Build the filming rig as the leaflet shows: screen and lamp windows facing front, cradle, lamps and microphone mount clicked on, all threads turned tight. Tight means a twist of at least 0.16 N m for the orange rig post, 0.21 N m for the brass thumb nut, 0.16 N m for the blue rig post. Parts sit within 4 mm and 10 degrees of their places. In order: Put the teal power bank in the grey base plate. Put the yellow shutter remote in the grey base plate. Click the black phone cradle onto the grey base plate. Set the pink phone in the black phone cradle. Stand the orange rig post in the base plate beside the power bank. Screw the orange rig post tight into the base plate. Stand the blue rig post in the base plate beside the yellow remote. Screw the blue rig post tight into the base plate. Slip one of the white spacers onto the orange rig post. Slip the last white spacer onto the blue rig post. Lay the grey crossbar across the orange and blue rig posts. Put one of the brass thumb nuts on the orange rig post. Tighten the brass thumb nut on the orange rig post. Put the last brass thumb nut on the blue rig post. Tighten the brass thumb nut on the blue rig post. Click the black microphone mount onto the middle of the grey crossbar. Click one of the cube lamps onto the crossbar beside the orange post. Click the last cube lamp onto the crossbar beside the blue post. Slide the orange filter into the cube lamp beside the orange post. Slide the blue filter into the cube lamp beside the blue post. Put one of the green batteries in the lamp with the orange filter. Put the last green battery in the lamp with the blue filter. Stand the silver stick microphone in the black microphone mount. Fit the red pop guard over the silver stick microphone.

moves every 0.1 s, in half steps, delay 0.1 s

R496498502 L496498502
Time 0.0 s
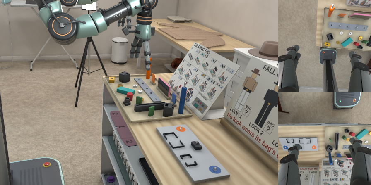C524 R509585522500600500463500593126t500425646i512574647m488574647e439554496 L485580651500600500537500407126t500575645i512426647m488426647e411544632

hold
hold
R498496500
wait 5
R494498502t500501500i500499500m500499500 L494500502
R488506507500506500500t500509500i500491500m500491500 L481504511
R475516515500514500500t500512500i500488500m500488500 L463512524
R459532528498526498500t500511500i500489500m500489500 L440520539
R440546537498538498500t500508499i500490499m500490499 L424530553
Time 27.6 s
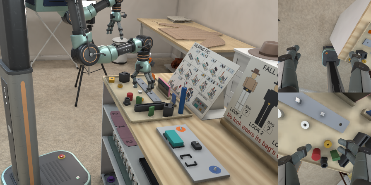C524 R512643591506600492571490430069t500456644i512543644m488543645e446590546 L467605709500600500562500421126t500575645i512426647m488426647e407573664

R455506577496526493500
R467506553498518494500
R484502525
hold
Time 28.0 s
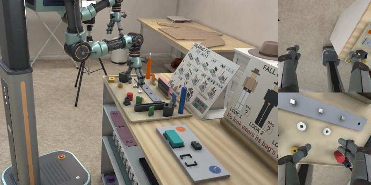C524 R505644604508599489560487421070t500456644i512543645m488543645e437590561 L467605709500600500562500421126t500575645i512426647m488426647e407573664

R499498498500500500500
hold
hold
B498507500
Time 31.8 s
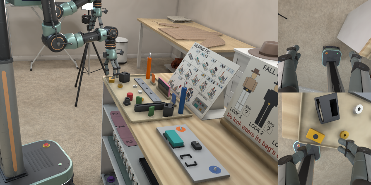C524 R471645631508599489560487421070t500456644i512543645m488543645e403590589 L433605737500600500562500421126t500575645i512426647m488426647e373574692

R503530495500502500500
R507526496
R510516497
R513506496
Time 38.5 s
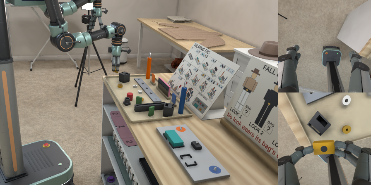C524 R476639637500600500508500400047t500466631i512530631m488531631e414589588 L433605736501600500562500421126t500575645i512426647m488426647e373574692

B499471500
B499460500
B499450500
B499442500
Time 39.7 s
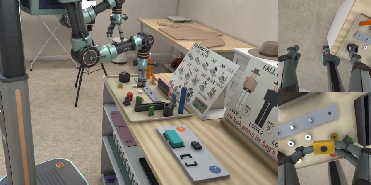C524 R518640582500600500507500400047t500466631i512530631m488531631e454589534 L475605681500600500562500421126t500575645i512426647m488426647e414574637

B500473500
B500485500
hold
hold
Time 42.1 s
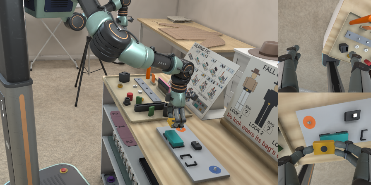C524 R549641491500600500526500403047t500466631i512530631m488531631e485547456 L479605675500600500562500421126t500575645i512426647m488426647e418573631

R535500380499492498500
R531514394499494498500
R525528410499494498500
R517534433
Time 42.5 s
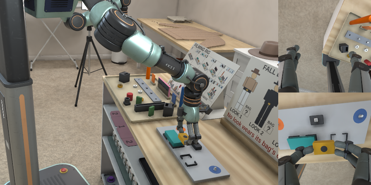C524 R557643466500600501530501405047t500466631i512530631m488531631e487547457 L479605675500600500562500421126t500575645i512426647m488426647e418573631

R509532456498496501500
R502528479
R500522492
R498510499
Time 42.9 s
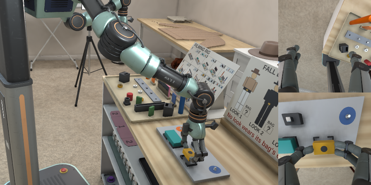C524 R559650458500600501533501405047t500466631i512530631m488531631e489554463 L480605675500600500562500421126t500575645i512426647m488426647e418573631

hold
hold
hold
hold
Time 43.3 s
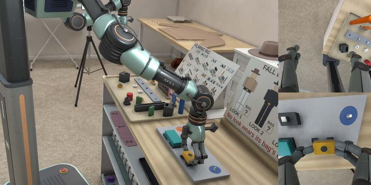C524 R559651457500600500533500405047t500466631i512530631m488531631e489554464 L479605675500600500562500421126t500575645i512426647m488426647e418573631

R497496503
hold
R497494503
hold
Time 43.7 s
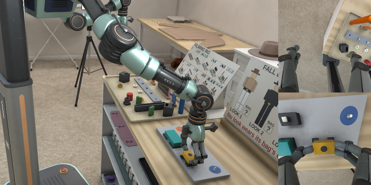C524 R559651458500600500533500405047t500466631i512530631m488531631e489554463 L479605675500600500562500421126t500575645i512426647m488426647e418573631

R496496501
hold
hold
Ri500495498m500495498
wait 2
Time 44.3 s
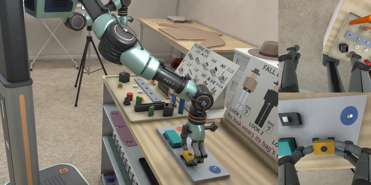C524 R559651458500600500533500405047t500466631i512530630m488530631e489554463 L479605675500600500562500421126t500575645i512426647m488426647e418573631

R498496499501500496500
R496496499501500487500
R492496502501500487500
R495498504
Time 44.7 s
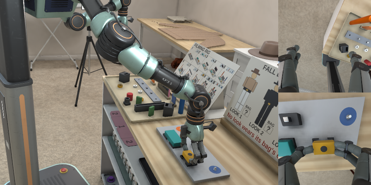C524 R559651458506600500533498405047t500466631i512530630m488530631e486551459 L480605675500600500562500421126t500575645i512426647m488426647e418573631

R497502503
R498506501
R498506501
R496506501
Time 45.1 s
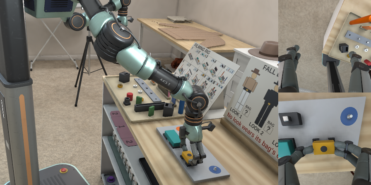C524 R559652458506600501533499405047t500466631i512530630m488530631e486553460 L480605675500600500562500421126t500575645i512426647m488426647e418573631

R496506499
R496506499
R496504501
R498496501
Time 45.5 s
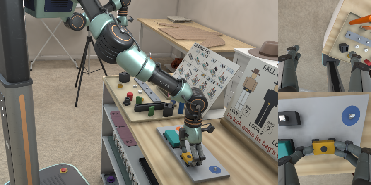C524 R559654458507600501533499406047t500466631i512530630m488530631e486554462 L479605675500600500562500421126t500575645i512426647m488426647e418573631

hold
hold
hold
hold
hold
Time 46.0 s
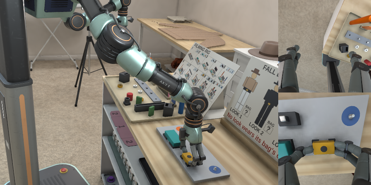C524 R559653458506600501533499405047t500466631i512530630m488530631e486554461 L479605675500600500562500421126t500575645i512426647m488426647e418573631

R496498501t500504499i500496499m500497499
Rt500502500i500499500m500499500
Rt500499501i500501500m500501500
Rt500498503i500502500m500502500
Rt500497504i500503502m500503502
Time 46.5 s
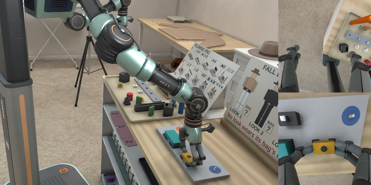C524 R559653458506600501533499405050t500465632i512531631m488532631e486554461 L479605675500600500562500421126t500575645i512426647m488426647e418573631

R496498501t500495507i500504505m500504505
Rt500492509i500506509m500506509
Rt500492507i500505507
Rt500493504
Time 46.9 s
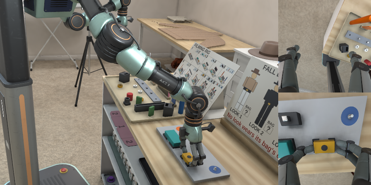C524 R559652458507600501533499406056t500465637i512538639m488539639e486553461 L479605675500600500562500421126t500575645i512426647m488426647e418573631

Rt500494501
Rt500495499
Rt500501498
Rt500500499
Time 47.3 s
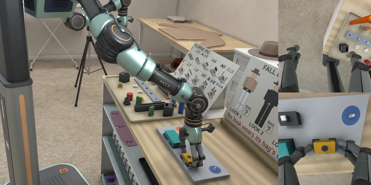C524 R559653458506600500532498405060t500461637i512539640m488539640e486554461 L480605675500600500562500421126t500575645i512426647m488426647e419573631

R496498501t500499501
R496494501
R496490499
R498488501t500500501
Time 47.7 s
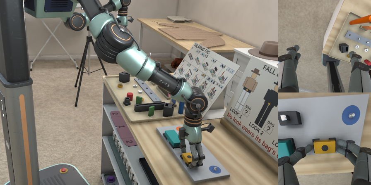C524 R558653458506600501533498405062t500460638i512539640m488539640e486553461 L479605675500600500562500421126t500575645i512426647m488426647e418573631

R498490501t500500501
hold
hold
R498496501
hold
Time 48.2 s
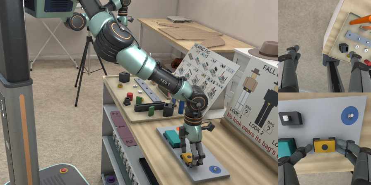C524 R559652458506600501533498405062t500460639i512539640m488539640e486552460 L479605675500600500562500421126t500575645i512426647m488426647e418573631

hold
R498496499
hold
R498496499
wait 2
R498486501
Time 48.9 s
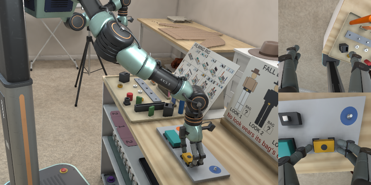C524 R559652458506600501533498405062t500460639i512539640m488539640e486552460 L479605675500600500562500421126t500575645i512426647m488426647e418573631

R497474503499500502500t500502497i500496494m500496494
R489466513500498506500t500511491i500488491m500488490
R483464528500498506500t500512491i500488492m500489491
R474464549500500506500i500496496m500497496
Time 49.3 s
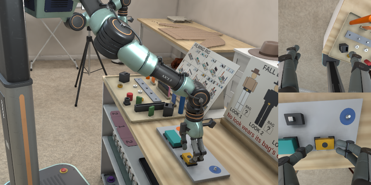C524 R558647460504600500533499406048t500466634i512531633m488531633e486547456 L479605675500600500562500421126t500575645i512426647m488426647e418573631

R463468568500500506500i500498499m500498499
R453480584t500499504i500497499m500497499
R446488598t500502505i500490497m500490497
R444494605t500494503i500499500m500498500
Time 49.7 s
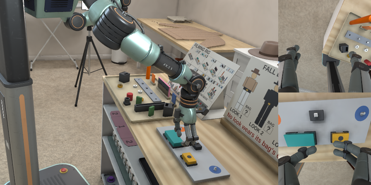C524 R548642478501600500533499406037t500471633i512525630m488525630e486539452 L479605675500600500562500421126t500575645i512426647m488426647e418573631

R444496607t500498497
R443498609t500504495i500502501m500501501
R444498607500498500500t500515492i500493497m500493497
R443498609t500501498i500499499m500499499
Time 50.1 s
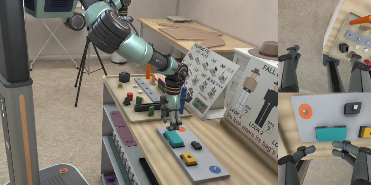C524 R538642498501600500534499406035t500472630i512525630m488525631e480550455 L479605675500600500562500421126t500575645i512426647m488426647e418573631

R443496607t500498501i500502501m500503501
R443498609i500505502m500505502
R443498609t500498501
R443498607
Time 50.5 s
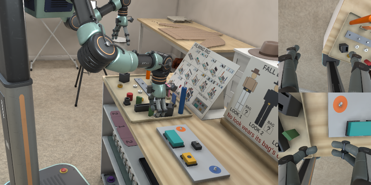C524 R526642522501600500534499406035t500473630i512525631m488525631e469572469 L479605675500600500562500421126t500575645i512426647m488426647e418573631

R445498602500498500500
R451506592
R456512581
R466516563
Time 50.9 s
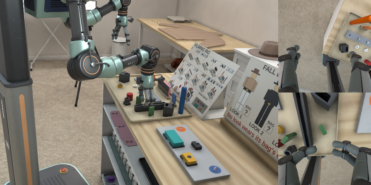C524 R516642543501600500535499406036t500473629i512526631m488526631e455587491 L479605675500600500562500421126t500575645i512426647m488426647e419573631

R475516544
R486516523
R492516508
R498510501
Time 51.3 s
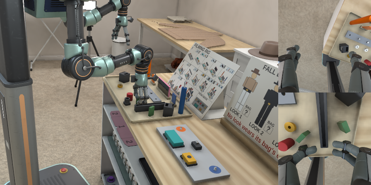C524 R511646551501600499535499406036t500473629i512526631m488526631e450589500 L479605675500600500562500421126t500575645i512426647m488426647e418573631

hold
hold
hold
hold
hold
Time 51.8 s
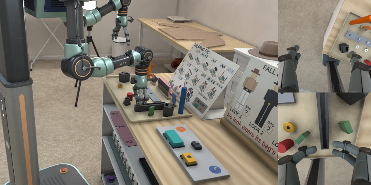C524 R511647551501600500535499406036t500473629i512526631m488526631e450589500 L479605675500600500562500421126t500575645i512426647m488426647e418573631

hold
hold
hold
R498500499
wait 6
R500514500
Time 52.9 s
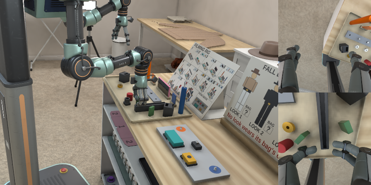C524 R511648551501600500535499406036t500473629i512526631m488526631e450589500 L479605675500600500562500421126t500575645i512426647m488426647e418573631

R502528501502500501500t500506500i500496500m500496500
R502532501t500507500i500495500m500495500
R500528500i500495500m500495500
R498516501i500495500m500495500
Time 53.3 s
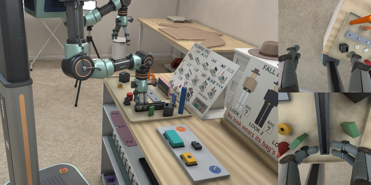C524 R512654552500600501535501406026t500479629i512522631m488522631e450590501 L479605675500600500562500421126t500575645i512426647m488426647e418573631

R498504499i500495500m500495500
Rt500501500i500495500m500495500
Rt500497500i500498500m500498500
Rt500506496i500494497m500494497
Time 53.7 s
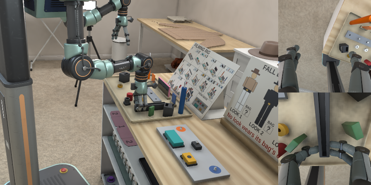C524 R512655551500600501535501406022t500479630i512518631m488518631e450590501 L479605675500600500562500421126t500575645i512426647m488426647e418573631

Rt500516491i500488493m500488493
R498496501t500522486i500483490m500483490
R498476501t500520488i500484491m500484491
R499450498t500521487i500482491m500482491
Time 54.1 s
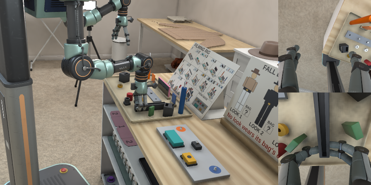C524 R512653552500600501535501406018t500481628i512517630m488516630e450590501 L479605675500600500562500421126t500575645i512426647m488426647e418573631

R506422486498494501500
R515408471498484501500i500482490m500482490
R534422445500470500500
R552452417500456500500
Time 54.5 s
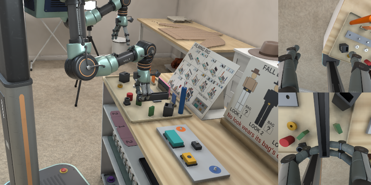C524 R516636545500600500546500411018t500481629i512517630m488517630e459586490 L479605675500600500562500421126t500575645i512426647m488426647e418573631

R565480397500448500500
R566502393500446500500
R564508395500446500500
R565506397500446500500
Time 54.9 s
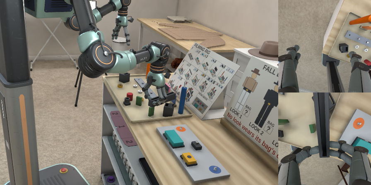C524 R530635523500600500577500436018t500481629i512517630m488517630e475567466 L480605675500600500562500421126t500575645i512426647m488426647e418573631

R567506396500446500500
R565508397500446500500
R566508393499444498500
R564508393499444498500
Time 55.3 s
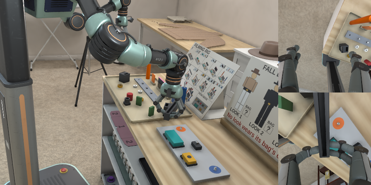C524 R545638500499600499596500472018t500481629i512517630m488517630e484551458 L479605675500600500562500421126t500575645i512426647m488426647e418573631

R562508396499444498500
R564508395500444500500
R562506402500448500500
R557506407499450498500
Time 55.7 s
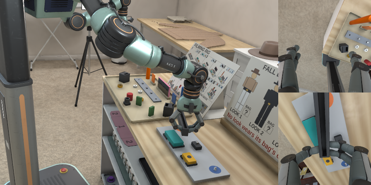C524 R560640478499600500599501512018t500481629i512517630m488517630e489550460 L479605675500600500562500421126t500575645i512426647m488426647e418573631

R542504428499460498500
R526504451500472500500
R510500476498486501500
R500498494498494499500
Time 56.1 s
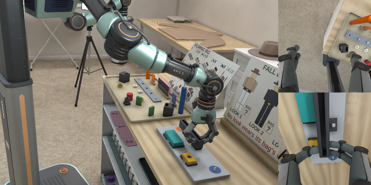C524 R567641466499600500595501532018t500481629i512517630m488517630e493552466 L480605675500600500562500421126t500575645i512426647m488426647e418574631

hold
hold
hold
hold
R497496503
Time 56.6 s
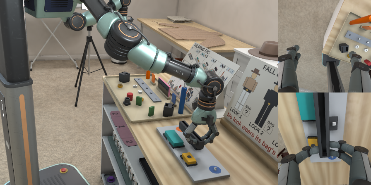C524 R567641466500600499594500533018t500481629i512517630m488517630e493552465 L479605675500600500562500421126t500575645i512426647m488426647e418574631

hold
hold
hold
B503498500
B511492500
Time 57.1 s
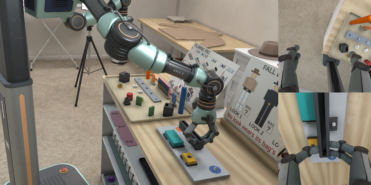C524 R567641466500600499594500533018t500481629i512517630m488517630e493552465 L479605675500600500562500421126t500575645i512426647m488426647e419574631

R498496501 B519487500
B519487500
B511493500
hold
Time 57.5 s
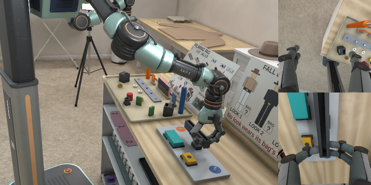C524 R577642467499600499594501533018t500481629i512517630m488517630e501552466 L490606676500600500562500421126t500575645i512426647m488426647e427573632

hold
hold
R492494500
hold
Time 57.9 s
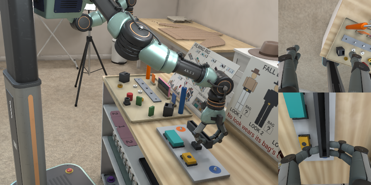C524 R574640467501600499594500533018t500481629i512517630m488517630e500552465 L486604676501600500562500421126t500575645i512426647m488426647e426574632

hold
hold
hold
hold
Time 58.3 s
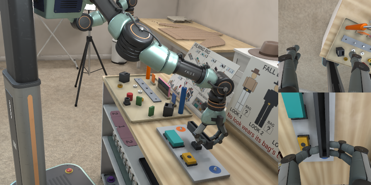C524 R576642467500600499594500533018t500481629i512517630m488517630e501552466 L489605676500600500562500421126t500575645i512426647m488426647e427573632

R492498500 L494496500
R496504499
R498508499
R498506499502500499500
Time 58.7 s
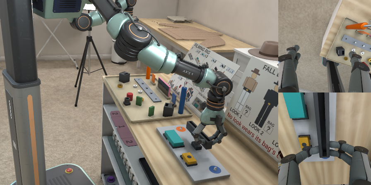C524 R575642467500600499594500533018t500481629i512517630m488517630e501553466 L488605676500600500562500421126t500575645i512426647m488426647e427573632

R494504500
R491502498
hold
hold
